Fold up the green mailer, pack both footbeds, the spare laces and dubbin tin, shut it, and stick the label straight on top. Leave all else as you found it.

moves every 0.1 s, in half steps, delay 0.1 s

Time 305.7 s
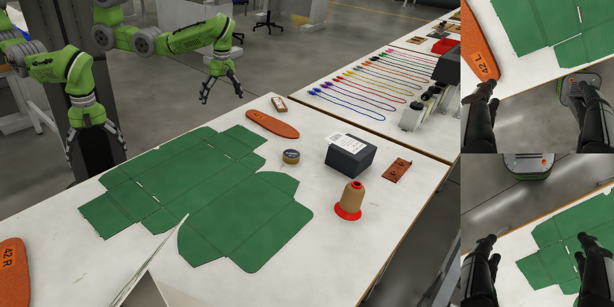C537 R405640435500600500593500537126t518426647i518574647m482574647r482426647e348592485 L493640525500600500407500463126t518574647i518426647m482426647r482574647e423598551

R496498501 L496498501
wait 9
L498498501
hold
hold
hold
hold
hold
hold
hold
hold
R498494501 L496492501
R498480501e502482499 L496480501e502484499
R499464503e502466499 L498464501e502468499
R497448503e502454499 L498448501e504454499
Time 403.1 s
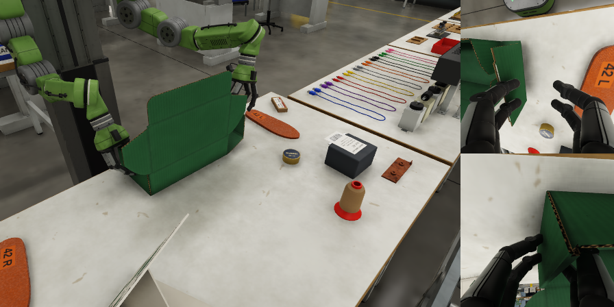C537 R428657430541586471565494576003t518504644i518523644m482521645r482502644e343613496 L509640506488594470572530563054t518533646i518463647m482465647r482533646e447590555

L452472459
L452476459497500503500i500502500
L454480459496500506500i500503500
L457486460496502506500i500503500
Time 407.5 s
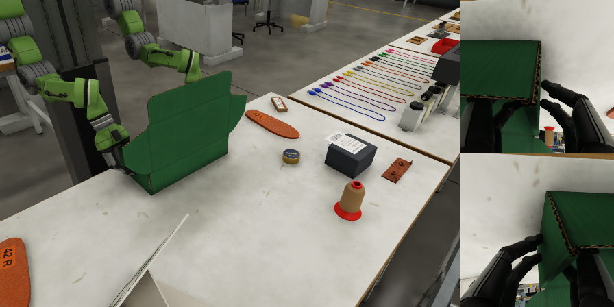C537 R428657430541586471565494576003t518504645i518523644m482521645r482502644e343613496 L484657486530586459574506567037t518513647i518460647m482469647r482512647e411607566

Lt500494500r500497500
Lt500494499m500502499r500500499
Lt500487494i500521497m500522494r500481491
L498498501t500476484i500542488m500541482r500464476
L498498501t501467476i500553477m500552471r500455463
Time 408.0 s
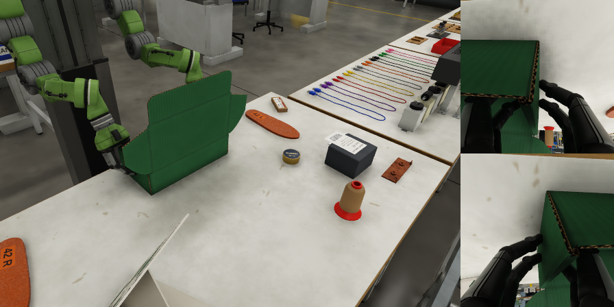C537 R428657430541586471565494576003t518504645i518523644m482521645r482502644e343613496 L484656486530587460574506567030t518508647i518461646m482470647r482508646e411607566

Lt500470478i500542481m500546474
Li500534485m500541477r500459467
Lt500473482i500530485m500537480r500461470
L494492496i500531484m500537479r500461469
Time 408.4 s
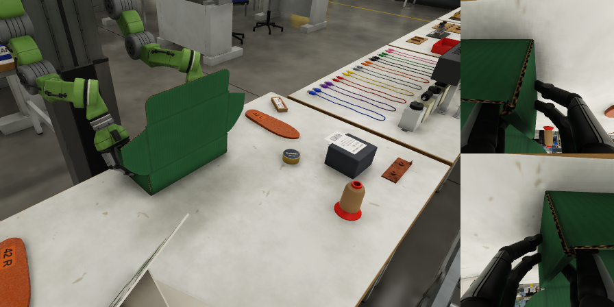C537 R428656430541586471565495576003t518504645i518522643m482520645r482502645e343613496 L484656486530587460574505567002t518500642i518482642m482483643r482501642e411607566

L494488496
L494488496i500533482m500539478
Ri500459473m500458475 L496490495
hold
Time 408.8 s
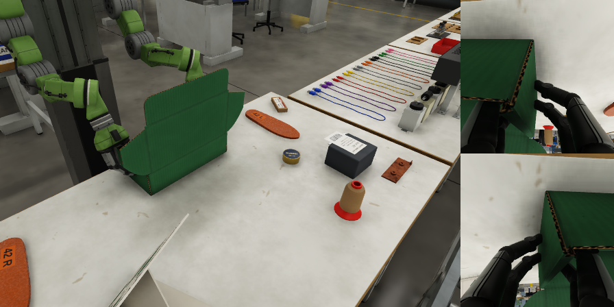C537 R428656430541586471565495576003t518504645i518522643m482520645r482502645e343613496 L484655487530587460574505567003t519500644i518481643m482482644r482500643e411607566

Li500534481m500540477
L495504498
L495508498
hold
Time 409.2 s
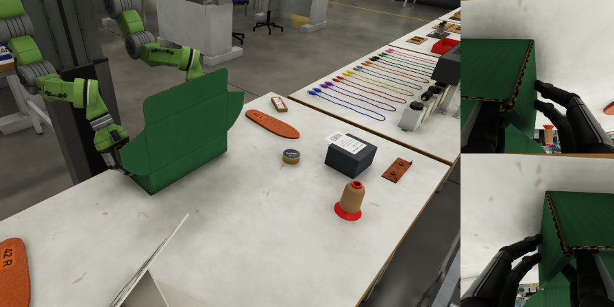C537 R428656430541586471565495576003t518504645i518522643m482520645r482502645e343613496 L484655486530587460574505567003t519500644i518481643m482482644r482500643e411607566

L496500495
Lt500474481i500534480
hold
Rt500517490i500471485m500471487r500526483 Lt500477484i500530483m500535482r500466474
Rt500504498i500492498m500492498r500507497 L494502496t500483489i500523489m500527488r500473482
R501490504t500499500i500501500m500501500r500499500 L494504496t500488494i500514494m500518494r500481490
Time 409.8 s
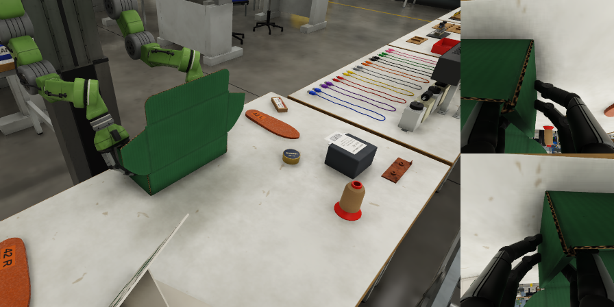C537 R428656430541586471565495576003t518503645i518522643m482520645r482501645e343613496 L484656486530586460574505567003t519500644i518481643m482482644r482500644e411607566

R501456504t500499500m500501500 Lt500492496i500509496m500513496r500485493
R503424503t500499499i500502500m500502500r500500499e510480492 Lt500494498i500506498m500509498r500488495e501502497
R509410508500496500500t500500499i500503500m500502500r500500499 Lt500496498i500503498m501506498r501490495
R516420516499490503500t500492499i500508501m500507500r500491499 Li500502499m501504499r501491495
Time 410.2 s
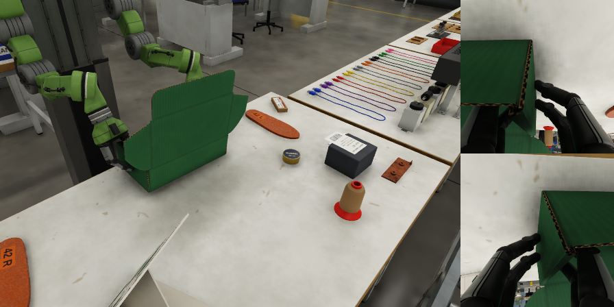C537 R428649430541586471565494576009t518499647i518523644m482522645r482498646e343611496 L484657486530586460574506567005t519501644i518480643m482482645r482502645e411607566

R531444528496480506500t500480499i500513502m500513501r500479500 Lt499498499i500502500m501503500r501491496
R543462540494470508500t500478498m500510501r500477499 Lt499499499i500501500m501502500r501491496
R552474546495464510500t500482498i500506502m500505501r500482499 Lm501501500r501491496
R555476549495462510500t500495499i500496501m500496500r500496499 Lt501500500i500501500m501500500r501491496
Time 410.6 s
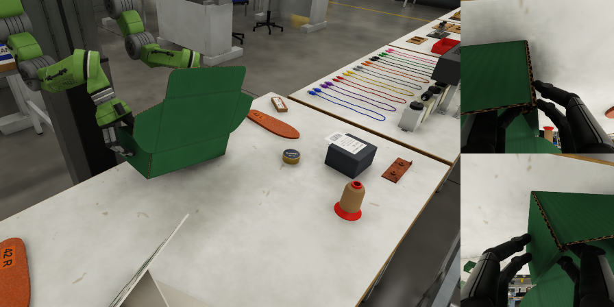C537 R433637435541587474555499583040t518479646i518534645m482533646r482478647e348608493 L484657486530587460574506567007t518500644i518477644m482482645r482504646e411608566

R556478553495462510500t500498500i500489501m500489500r500499500 Li500499500m500503498r501490495
R557480557497462510500t500499500i500488500m500488500r500500501 Lt500497499i500496502r501485493
R560484560497460510500t500501500i500489500m500495500r500501500 Lt500492496m500502499
R564490563499458509500t500501500i500495500m500496500r500501500
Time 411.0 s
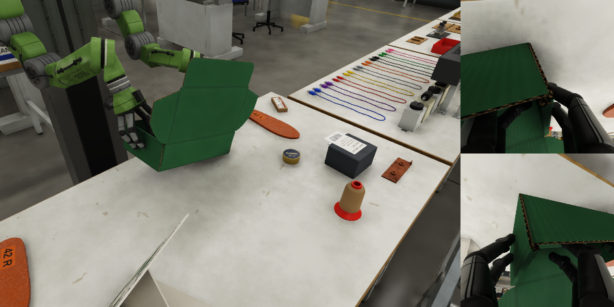C537 R443632442540589478534508594057t518455647i518528647m482525646r482447646e355604491 L485656487531587460574505567015t518508648i518477644m482484644r482516650e411607566

R567494566501456508500t500506501i500499500m500499500r500508502 Li500499500
R567506568503454508500t500517501i500498498m500493498r500520504
R571520571502452506500t499526503i500497498m500491497r500531506 L492498482
R570532575502448506500
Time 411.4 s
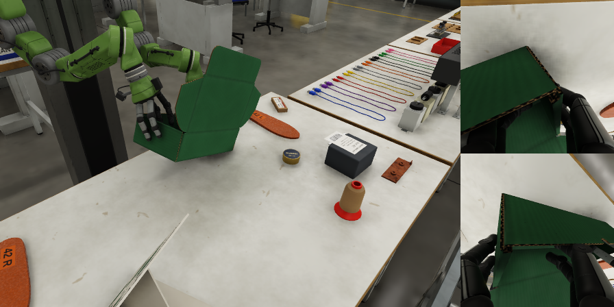C537 R453627450539590482512515598069t520430642i518515645m482521646r482420639e364600489 L485657489531587462573504568023t518513649i518474645m482485644r482528652e411607566

R571544584503442508500i500504501
R573552589505438509500
R492502496502506499500 L502500499499502498500
R469508489
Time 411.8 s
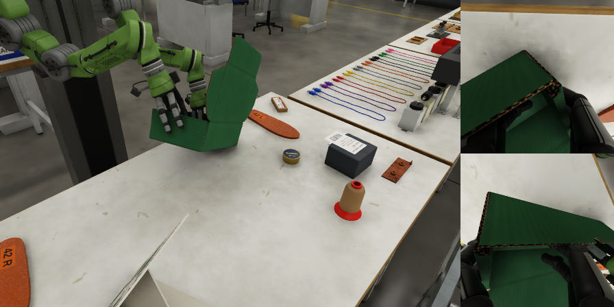C537 R465624454539590483492521597075t521416638i518508642m482514644r482408634e373596488 L485658491529588464569506572026t519517650i518475645m482485644r482539651e411607566

hold
L490492482500510494500
Rr500528505
R501518516509492501500t499524502
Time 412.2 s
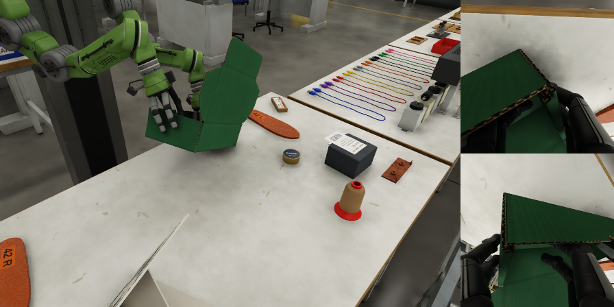C537 R461623450539589478504523597062t520436645i518515644m482514644r482428643e370597489 L486658493530589465570504572018t519508647i518474645m482485644r482525652e411608567

R499522509511496501500
R494528502512500498500
R488534502513506495500
R482542502513512495500
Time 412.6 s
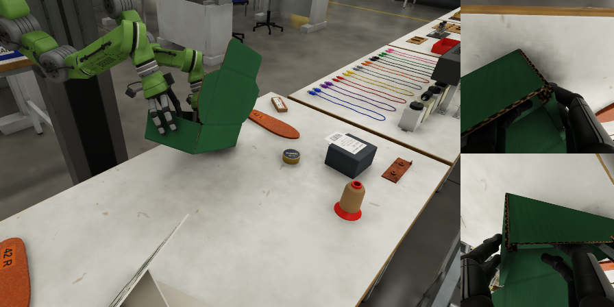C537 R460624448539589478506521598060t520439645i518515644m482514644r482431643e369598488 L486658493531589465570504571017t519508647i518474645m482485644r482525652e411607567

R478546503515518493500
R476550504515520493500
R476550504516522490500
R474552505516522490500
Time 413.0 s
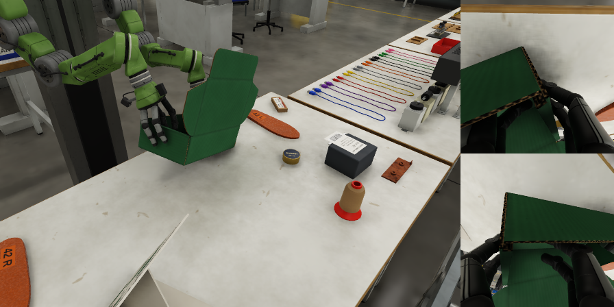C537 R455631445541589477521515597058t519441645i518515644m482514644r482435644e364602489 L486658492531588465571503571017t519507647i518474645m482485644r482521651e411607567

R475550506514522491500
R475550508514522491500
R476548510513524489500
R478546510511522490500
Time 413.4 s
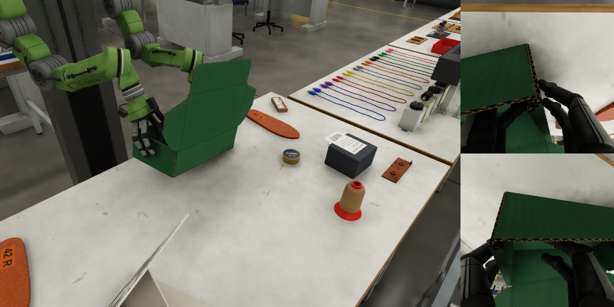C537 R449641444542588476538507592055t519444646i518515644m482514644r482438645e356607492 L486658492531588465571503570017t519507647i518474645m482485644r482515650e411607567

R479544512511522490500
R480540511509520490500
R480536511510520492500 Lm500499500r500484493
R482532510508518493500
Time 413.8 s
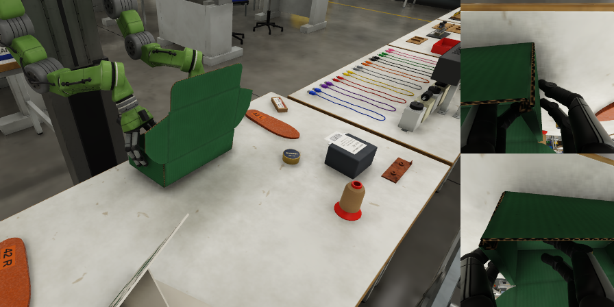C537 R444650444543587475553499585053t519446646i518515644m482514644r482442646e350610495 L486658492530588464571503570017t519507647i518474645m482485644r482510649e411607567

R484528508506514494500 Lr500487494
R484520503506510494500 Lr500489495
R482514498504508494500
R481514494503506497500 Lr500491496
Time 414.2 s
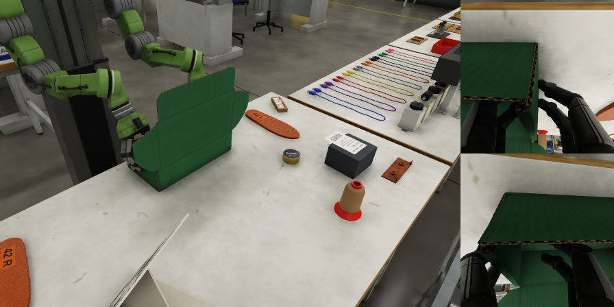C537 R440655444543586473561494579049t518450646i518515644m482514644r482448647e345612497 L486658491530588464572504570016t519506646i518474645m482483644r482507647e411607567

R482508489t500509500 Lm500502500r500493497
R482502485t500511499i500497499m500496500r500507499
R484502484i500495499m500495499r500508499 Lt500492497i500501500m500506499r500494498
R485500486t500508499i500494499m500494499r500508499
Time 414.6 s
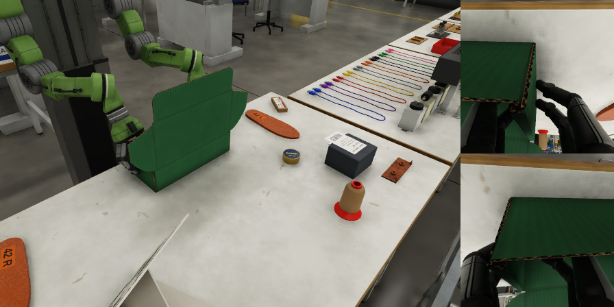C537 R436657442543586473563492577040t518459647i518515644m482513644r482456647e343613497 L486658491530588464572504570013t519503645i518474645m482481645r482504646e411607567

R488498489t500507499i500493499m500493499r500507499 Lm500508498
R491498492t500507500i500494500m500494500r500507500
Rt500506500i500494500m500494500r500506500
Rt500506500i500495500m500495500r500505500
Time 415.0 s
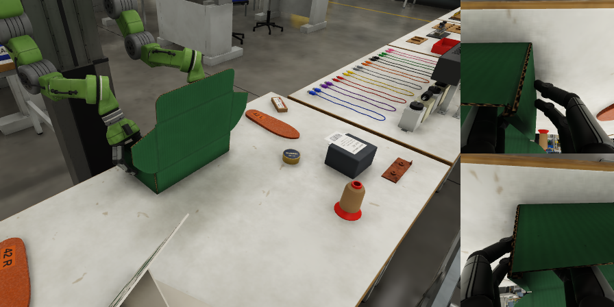C537 R434657439544586473563491577023t518468646i518507643m482506643r482465646e342613497 L485658490530588463572504569010t519501645i518475645m482480645r482502646e411607567

Rt500506499i500494499m500494499r500505499
Rt500507499i500495499m500495499r500505499 L498498501500500500500i500501500m499510497
Rt500507499i500495499m500495499r500505499
R499496498500502500500
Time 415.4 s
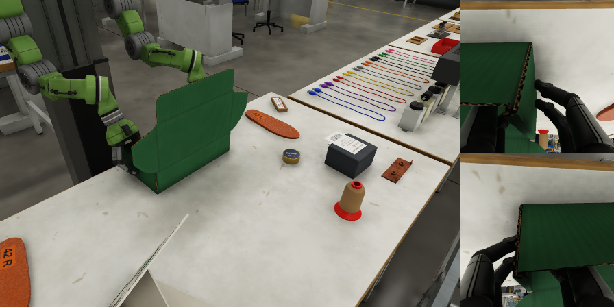C537 R434657439544586473563492577013t518472646i518501643m482499642r482470646e342613497 L486658491530588463572504569010t519501645i518475645m482481645r482503646e411607567

R499488492499508503500t500507499i500497500m500497500r500504499
R497482486497512503500m500497500
R499486490499510503500t500504499i500499501m500498500r500501500 Lt500495498m499508497
Rt500502500i500501501m500498500r500498501 Lm499507497r499495498
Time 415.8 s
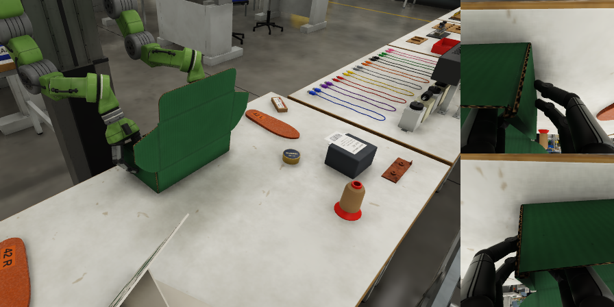C537 R434655437541586471567493574007t518475646i518498643m482499644r482474645e343612497 L485657490530588463572504569008t519500645i518476645m482481645r482503646e411607567

Rt500501500i500502502m500498500r500496501
Rt500501500m500498500r500496501 Lm499508497r499495498
Rt500501500i500501501m500499500r500498501 Lm499509497r499495498
R496498501t500501500i500499499m500499499r500501500 Lm499509497r499496498
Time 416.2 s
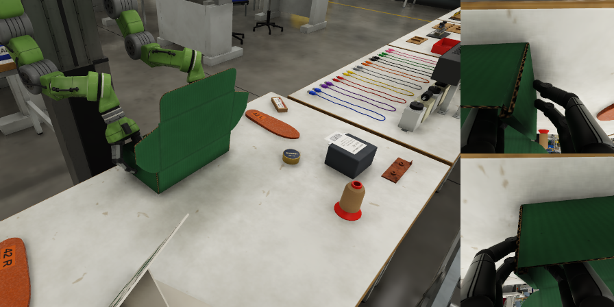C537 R434655436540586470568494573009t518475646i518500645m482500645r482471646e344612496 L485658490530588463572504569007t519499645i518476645m482480645r482502646e411607567

R496498499t500499500i500499499m500500499 Lm499509497r499496498
R495498498t500498500i500501499m500501499r500501499 Lr499496498
R494498496t500497499i500502499m500501499r500499499 Lm499508498r499496498
R494496496t500497500i500503500m500502500r500497500 Lm499508498
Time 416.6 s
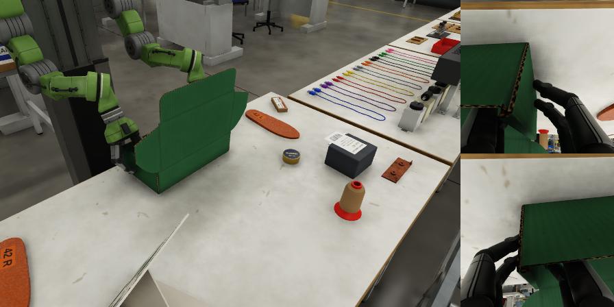C537 R433655436540586470568494573011t518473646i518501644m482503646r482472645e344612496 L485658490530588463572504569007t519499645i518476645m482480645r482502646e411607567

R494496496t500493500i500511501m500509500r500493501 Lt500498499i500499500
R494496496t500495500i500520501m500517499 Lm499509497
R495498498t500498500i500525501m500525499r500496501 Li500501500m499510497
R495498498t500502500i500518501m500519500r500500501 Li500501500m499510497
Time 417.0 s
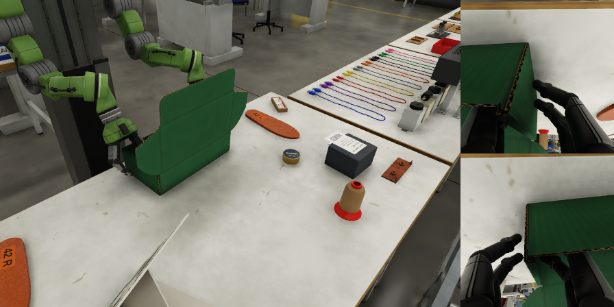C537 R432654435540586470568494573031t518467646i518515645m482515645r482466646e344612496 L485658490530588463572504569008t519499645i518475645m482480645r482502646e411607567

Rt500503500i500509501m500510501r500502500 Lt500497498m499510497r499496498
Rt500504501m500502501r500504500 Lm499509497r499495498
Rr500505500 Lm499509497r499495498
Rr500505500 Lm499509497r499495498
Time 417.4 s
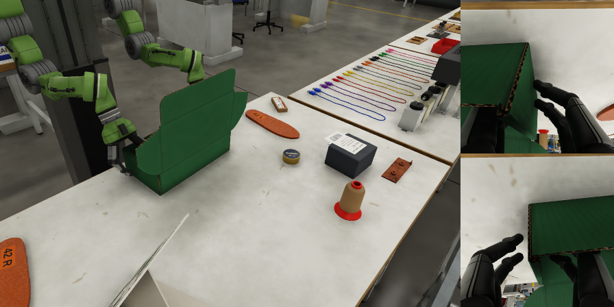C537 R432654434540586470568494573041t518471647i518528646m482529646r482468647e344612496 L485658490530588463572504569008t519499645i518476645m482480645r482502646e411607567

Lm499509497r499495498
Lm499509497r499495498
R498498501t500502499m500499500 Lm499509497r499495498
R498472501t500506499i500496500m500495500r500505500 Lm499509497r499495498
R498436501 Lm499509497r499495498
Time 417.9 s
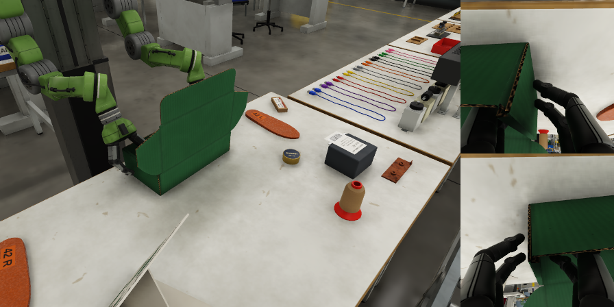C537 R432654434540586470568494573039t518473647i518528646m482528646r482472647e344612496 L485658490530588463572504569008t519499645i518476645m482480645r482502646e411607567

R504420505498496501500t500504500i500496500m500495500r500505500 Lm499509497r499495498
R510426511499490503500 Lm499509497r499495498
R524446521498482507500t500509497i500486496m500486496r500515495 Lm499509497r499495498
R539464529495472510500t500500501i500498500m500499500r500501500 Lm499509497r499495498
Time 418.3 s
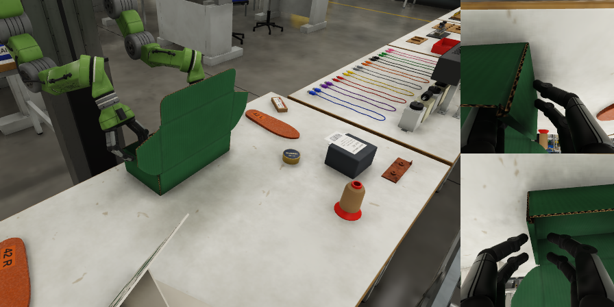C537 R433641435541586470566495575030t518478646i518524646m482523646r482477647e346610495 L485658490530588463572504569008t519499645i518476645m482480645r482502646e411607567

R548478534494466513500t500498501 Lm499509497r499495498
R548480536496464512500 Lm499509497r499495498
R548480536495464510500i500503501 Lm499509497r499495498
R546482535494466508500 Lm499509497r499495498
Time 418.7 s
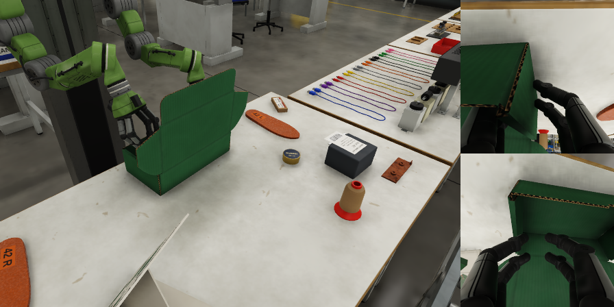C537 R442635442540589476548502587026t518479647i518521646m482521646r482479646e354606492 L485658490530588463572504569008t519499645i518476645m482480645r482502646e411607567

R546480537494466508500 Lm499509497r499495498
R546480537496464508500 Lt500498499m499509497r499495498
R546482537496464508500 Lm499509497r499495498
R546486537496464508500 Lm499509497r499495498
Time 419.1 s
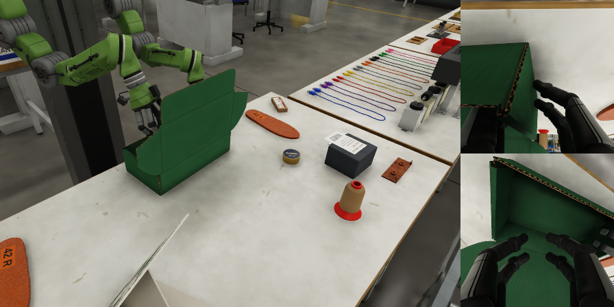C537 R452632449539590482525508596028t518478647i518522646m482522646r482478646e362603490 L485658490530588463572504569008t519499645i518476645m482480645r482502646e411607567

R548492536494464506500 Lm499509497r499495498
R546498537495462504500 Lm499509497r499495498
R547504539495462504500 Lm499509497r499495498
R547506539497464503500 Lm499509497r499495498
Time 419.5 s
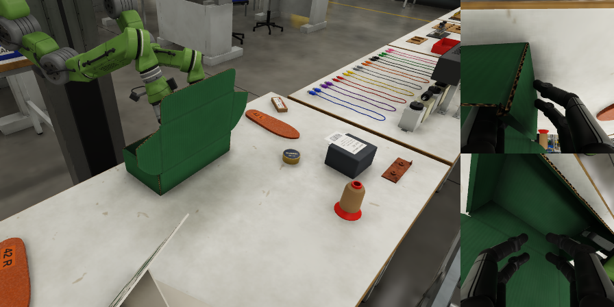C537 R462630457538592489499513599028t518478647i518522646m482522646r482478646e370599489 L485658490530588463572504569008t519500645i518476645m482480645r482502646e411607567

R547508539497464503500 Lm499509497r499495498
R545508538495464504500 Lm499509497r499495498
R545508540494464502500 Lm499509497r499495498
R547506539496464499500 Lm499509497r499495498
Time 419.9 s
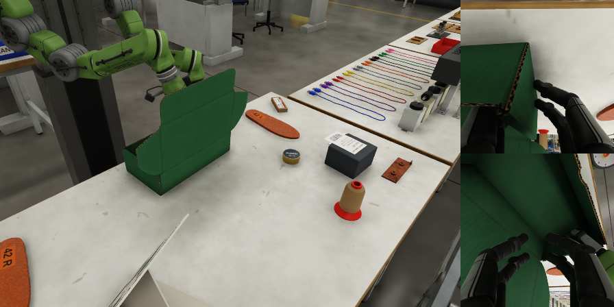C537 R472632465537593496473515595028t518478647i518522646m482522646r482478646e378596489 L485658490530588463572504569008t519500645i518476645m482480645r482502646e411607567

R547506539496462499500 Lm499509497r499495498
R546506537496462499500 Lm499509497r499495498
R546508537496464499500 Lm499509497r499495498
R547508539497464497500 Lm499509497r499495498
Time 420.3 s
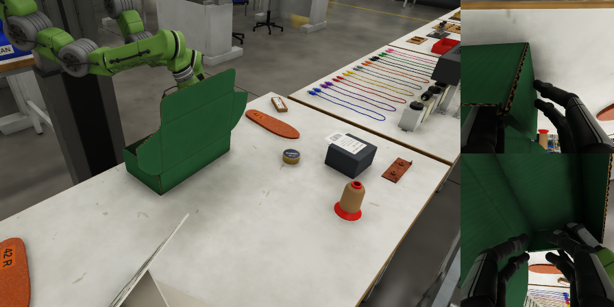C537 R482634473536593502449518584028t518478647i518522646m482522646r482478646e386592490 L486658490530588463572504569008t519500645i518476645m482480645r482502646e411607567

R546506537497464497500 Lm499509497r499495498
R545506538497464497500 Lm499509497r499495498
R531504528497474499500 Lm499509497r499495498
R513502513 Lm499509497r499495498
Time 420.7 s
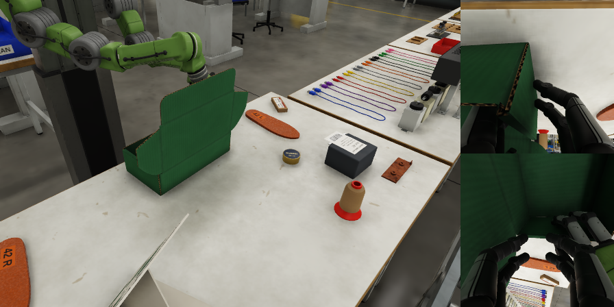C537 R492636482535593510429520568028t518478647i518522646m482522646r482478646e394586490 L486658490530588463572504569008t519500645i518476645m482480645r482502646e411607567

Lm499509497r499495498
R496496499499500498500 Lm499509497r499495498
Lm499509497r499495498
Rt500502500i500499500r500501500 Lm499509497r499495498
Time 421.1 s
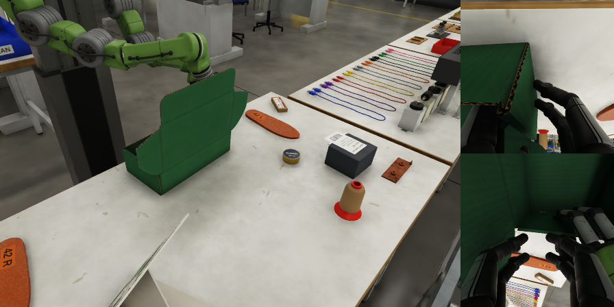C537 R494636483535593511426521563028t518478647i518522646m482522646r482478646e396585491 L486658491530588463572504569008t519500645i518476645m482480645r482502646e411607567

R498502501t500505500i500495500m500496500r500505500 Lm499509497r499495498
R501506502t500505500 Lm499509497r499495498
R500510500t500505500i500495500m500496500r500505500 Lm499509497r499495498
R500512500t500505500i500495500m500496500r500505500 Lm499509497r499495498
